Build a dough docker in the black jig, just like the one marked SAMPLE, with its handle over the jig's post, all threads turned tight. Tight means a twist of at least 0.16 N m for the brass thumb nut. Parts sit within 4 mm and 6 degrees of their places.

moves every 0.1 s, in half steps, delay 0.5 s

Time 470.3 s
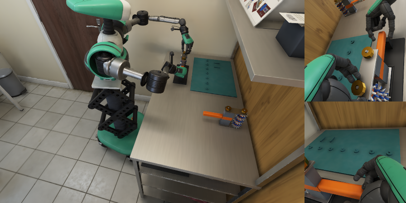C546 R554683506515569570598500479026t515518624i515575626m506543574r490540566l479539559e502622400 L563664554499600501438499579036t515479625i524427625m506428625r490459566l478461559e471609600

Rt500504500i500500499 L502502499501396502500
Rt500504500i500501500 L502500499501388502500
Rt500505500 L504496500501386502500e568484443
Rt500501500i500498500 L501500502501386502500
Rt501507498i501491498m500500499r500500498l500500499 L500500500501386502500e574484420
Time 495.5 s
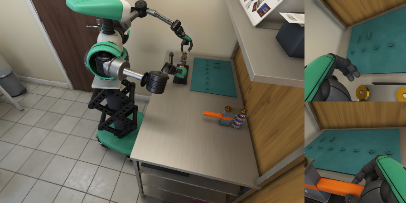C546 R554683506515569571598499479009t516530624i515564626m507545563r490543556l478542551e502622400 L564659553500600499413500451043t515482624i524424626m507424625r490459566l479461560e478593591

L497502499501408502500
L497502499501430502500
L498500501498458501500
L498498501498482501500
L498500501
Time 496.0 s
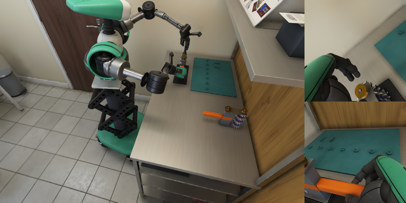C546 R554683506515569571598499479009t516530624i515564626m507545563r490543556l478542551e502622400 L564659553500600500492500400043t515482624i524424626m507424625r490459566l479461560e494594571

hold
Lt500498500i500502499
L499506503
L497516508502502499500t500493500i500504500m500502500r500500499l500500499
L497522508t500498500i500502500m500503500r500501500l501500500
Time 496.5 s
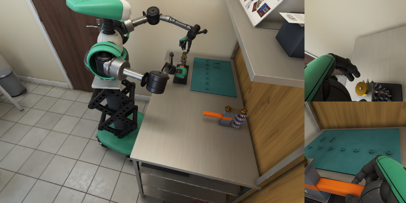C546 R554683506515569571598499479009t516530624i515564626m507545563r490543556l478542551e502622400 L564659553500600500536500407043t515482624i524424626m507424625r490459566l479461560e498598564

L498522505t500496499m500502500l501500500e502502499
L500514500t500501500m500502500r500500501l500500501
hold
L500500500
Lt500497500i500503500m500503500
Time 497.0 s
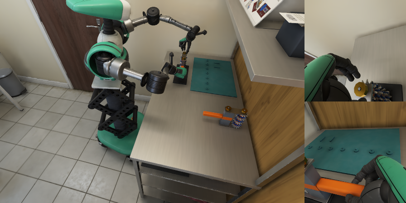C546 R554683506515569571598499479009t516530624i515564626m507545563r490543556l478542551e502622400 L563662554500600501535501406036t515478624i524428625m507425625r490460565l479461559e498599565

Lt500496500i500504500m500504500
Lt500496500m500504500
Lt500496500i500504500m500504500
Lt500501500i500504500m500504500
Lm500504500
Rt502517495i503484495 Li500504500m500504500
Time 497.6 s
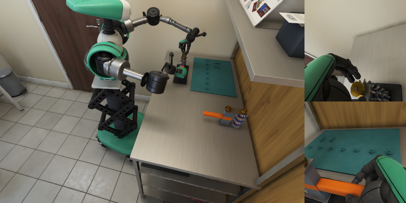C546 R554683506515569571598499479009t516530624i515564626m507545563r490543556l478542551e502622400 L564664554500600501535501406031t515476624i524430625m507429625r490460566l479461560e498599565

Li500504500m500499500
Li500504500
Lt500495499i500501499m500502499r500500499l500500499
Lt500489498i499503499m500506499r500500497l500500497
Lt500491498l501500497
Li499504499r500500497
L498498501500502500500t501491498i499505498m499505498r500500497l501499497
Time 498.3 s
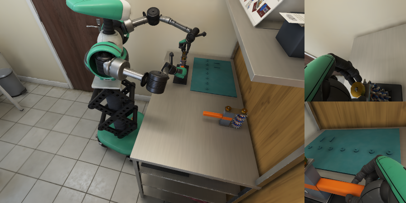C546 R554683506515569571598500479009t516530624i516564626m507545563r490543556l478542551e502622400 L563664554500600501535501406026t515477624i524437626m507433625r490460566l479461560e498599565

L498498501500504500500t501489498m499506498r500500497
L500500500499506498500r500500497l500500498
L500498500499512498500i499506499r500500497l500500498
L498498501500530500500m500506498l500500498
L498500501500554500500r500499497l500499498
L500500500500582500500
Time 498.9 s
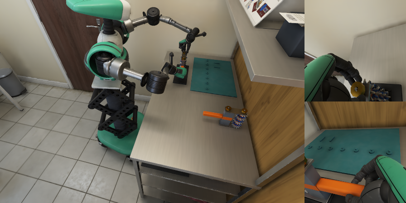C546 R554683506515569571598500479009t516530624i516564626m507545563r490543556l478542551e502622400 L563664554500600501534501406023t515474624i524437625m506435625r490460562l479460556e498599565

L500498500499604498500t499488497l500499498e451470573
L498498501499614498500r500499499
L498498501500614500500t499486496i499506498m500506498l500499499
L498500501500614500500t498484496i499508498r499499499e432506580
L499498503499614498500t498483495i499508497m500507497r499499499
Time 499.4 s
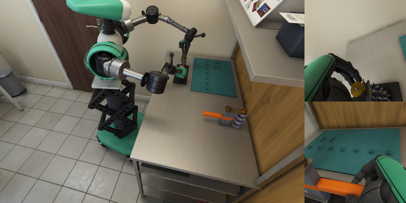C546 R554683506515569571598500479009t516530624i516564626m507545563r490543556l478542551e502622400 L564664554500600500505500400023t516474624i523437625m506436625r490459558l479460553e493596573

L499498503499612498500r499498499e432522566
L499498503499608498500
L499498503497596499500r500499500
L500498504497586499500e476520520
L502498504497582499500
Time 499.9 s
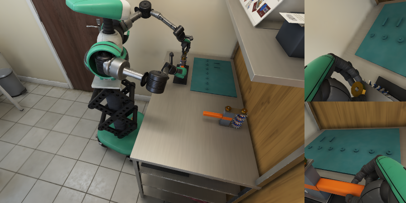C546 R554683506515569571598500479009t516530624i516564626m507545563r490543556l478542551e502622400 L563664553499600501418500443022t516474624i523437625m506436625r490458556l478458551e477595593

Re500500500 L504496503497582499500e503536505
L504496503497582499500e515554499
L502496504497588499500e528562489
L502498504497598499500
L502498504497606499500t498485496m500508497
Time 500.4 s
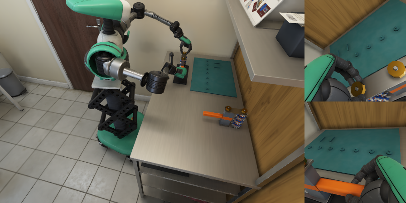C546 R554683506515569571598500479009t516530624i516564626m507545563r490543556l478542551e502622400 L563665553500600501404499528022t516473624i524437625m506436625r490457556l478458551e468600601

L500500500498612501500
L501500502498614501500t499492498i499505499m500505498
L501502502498614501500t500499500i500501500m500501500
L500502500498594501500t500501500i500499500m500499500
L497502499499552503500t500502500m500499500
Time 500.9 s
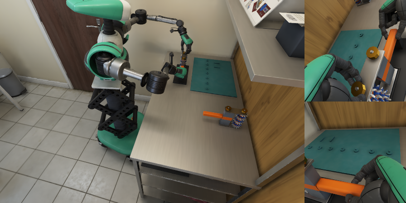C546 R554683506515569571598499479009t516530624i516564626m507545563r490543556l478542551e502622400 L563665554500600501454499589022t516473624i524436625m506436625r490457556l478458551e477612596

L498500501501518502500t500503500i499500500m500498500
Lt500503500i500499500m500497500
Lt500504500i500494500m500494500r500501502l500501501
Lt499503500i500494499r500502506l501502505
Li500496500r500501504l500501504
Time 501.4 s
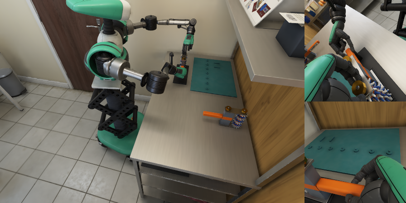C546 R554683506515569571598500479009t516530624i516564626m507545563r490543556l478542551e502622400 L563665554501600500543500590025t516474624i524433626m506435625r490457556l478458551e496615573

L500500500501476502500i500499500r500502506l500501503
L498498501501434502500r500501505l501502503e450498584
L497498504500402500500r500502503
L496496502498388501500r500500502l501501502
L497496499498386501500l500500501e412490589
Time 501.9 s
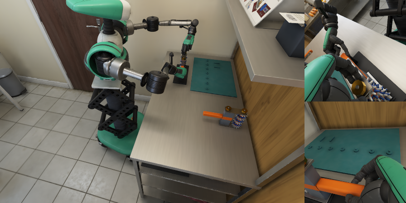C546 R554683506515569571598500479009t516530624i516564626m507545563r490543556l478542551e502622400 L563665554500600500546500589035t515478624i524428625m506428625r490458560l478460554e496615572

L499496498498390501500
L501498497497394499500r500500501l500499501
L499498498499402498500
L499498498499408498500l500499501e466478521
L499498498499412498500
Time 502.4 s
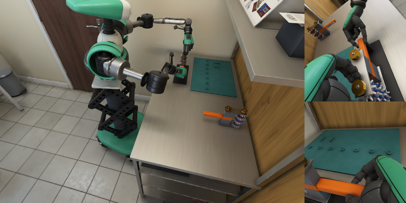C546 R554683506515569570598499479009t516530624i516564626m507545563r490543556l478542551e502622400 L563665554499600502478498597036t515479624i524427625m506428625r490460565l479462558e479614595

Rt501516495i502483494 L500500500500412500500
L501500502498410501500
L503500501500400500500
L503500501501390502500
L502498499501384502500
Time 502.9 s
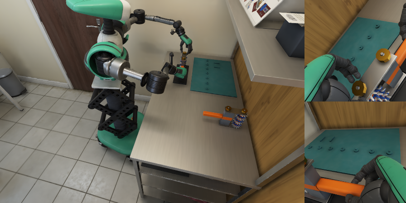C546 R554683506515569571598500479009t516530624i516564626m507545563r490543556l478542551e502622400 L563665554500600501410500544036t515479624i524427625m506428625r490460566l478461559e467609603

L500500500501384502500
L500500500501384502500e576494423
L500500500502388504500t500498500i500503500m500503500
L500498500502406504500t500496500i500505500m500505500e553498430
L497502499502432504500t500496500i500505500m500505500
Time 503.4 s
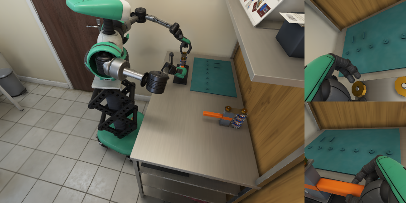C546 R554683506515569571598500479009t515530624i515564625m507545563r490543556l478542551e502622400 L563665554500600500409500458036t515479624i524427625m506428625r490460566l478461559e477607596

L498500501501464502500t500496500i500505500m500505500
Lt500502500i500505500m500505500
L498500501500502500500t500502500i500506500m500505500
L498500501500508500500i500506500m500501500
L497500499500524500500i500506500
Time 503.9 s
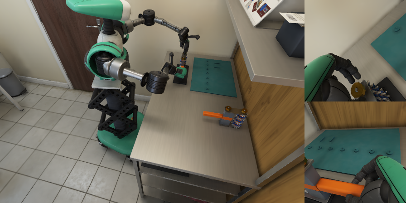C546 R554683506515569571598500479009t515530624i515563625m507545563r490543556l478542551e502622400 L564664554501600500479500402030t515477624i524431626m506431626r490460566l478461559e492607579

L499500498500544500500t501493499i499504499m500505498r500500499
L499500498500568500500t502480495i498509496m500511496r500500497l501500498
L499498498500586500500t503469490i497515494m499516493e453492558
L499498498499596498500t502471490i497514494r500500497l501499497
L499498498499598498500t502471489i497515494r500500497
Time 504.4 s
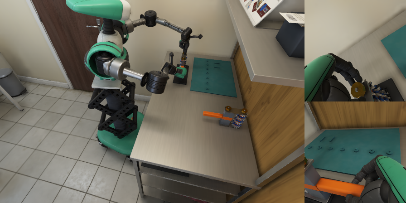C546 R554683506515569571598500479009t515530624i515563625m507545563r490543556l478542551e502622400 L564664554500600500485501401026t515478624i524438626m506436626r490460566l478461559e491607580

L498498501499600498500t502470489i497516494m500515493r500500497l500500498e435506558
L498498501500600500500t501470489r500500497l500500498
L498498501500598500500r500500497l500500498
L498498501497598499500
L498498501497596499500t500471488r500499497l500499498e473508518
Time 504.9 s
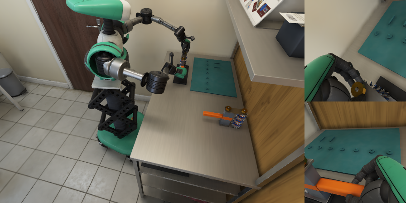C546 R554683506515569571598500479009t515530624i515563625m507545563r490543556l478542551e502622400 L563665554500600500425500434020t516473624i524439625m505438625r490460563l479460557e479607594

L499498503497592499500
L501496502497590499500
L501496502497588499500t499471489m501516492r500499499l500499498
L501496502497580499500
L501496502497564499500
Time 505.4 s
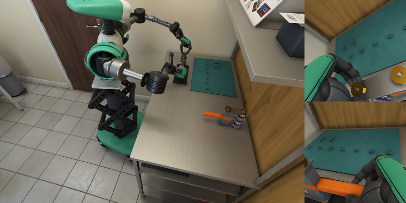C546 R554683506515569571598500479009t515530624i515563625m507545563r490543556l478542551e502622400 L563665553499600501401499517020t517473624i523439625m505438625r490460559l479460554e468609602

L501496502497552499500t498471489r499498499e529504477
L499496503500548500500
L501496502500548500500
L501498502498548501500
L501496502498536501500
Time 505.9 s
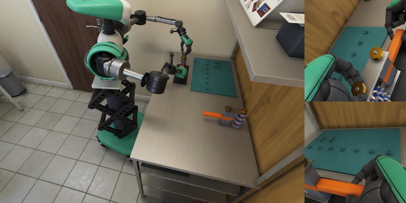C546 R554683506515569571598500479009t515530624i515563625m507545563r490543556l478542551e502622400 L563665553500600501441500580020t517473624i524438626m507437625r490458556l478458551e473613599

L501496502501518502500
hold
hold
L499498503498512501500
L499498503498526501500
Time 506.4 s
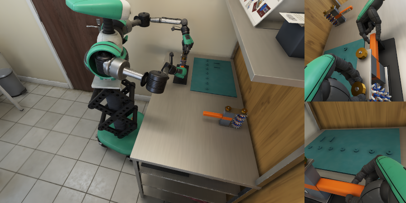C546 R554683506515569571598500479009t515530624i515563625m507545563r490543556l478542551e502622400 L563665553501600500480500598020t516473624i524439626m508437625r490457556l478458551e481615593

L501498502500534500500
L501498502500532500500
L499498503501520502500
hold
Lt497471489i498516494
